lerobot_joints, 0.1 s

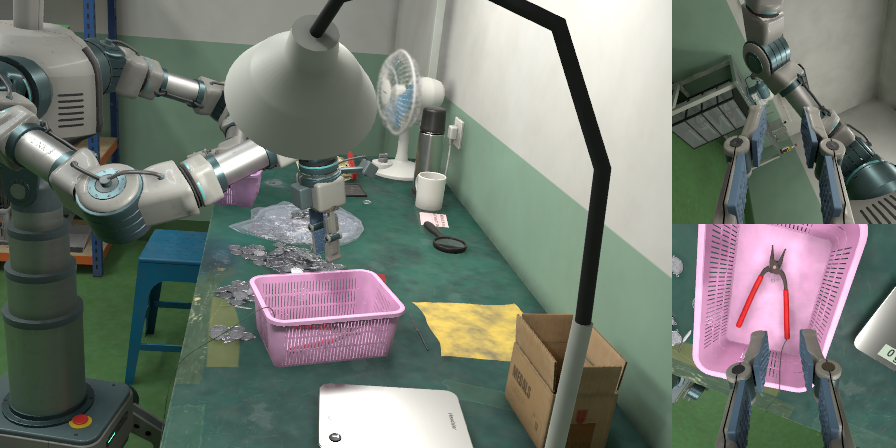R joints 74 29 -48 76 -115 103 -5, 628 -208 191, 14 13 -98, 65 -76 -1, 26. L joints 72 46 -97 121 -145 -29 97, 359 -51 257, -5 -97 24, -38 24 89, 30. Torso joints 306. Camera 743 -1321 643, -9 94 -34, 99 12 8
{"right_j1.pos": 73.7, "right_j2.pos": 29.4, "right_j3.pos": -48.5, "right_j4.pos": 76.3, "right_j5.pos": -115.5, "right_j6.pos": 102.7, "right_j7.pos": -5.5, "right_grip.pos": 27, "left_j1.pos": 72.4, "left_j2.pos": 45.8, "left_j3.pos": -97.3, "left_j4.pos": 120.8, "left_j5.pos": -144.8, "left_j6.pos": -28.8, "left_j7.pos": 96.6, "left_grip.pos": 31, "t1.pos": 306.2}

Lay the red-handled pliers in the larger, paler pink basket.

{"done": true}
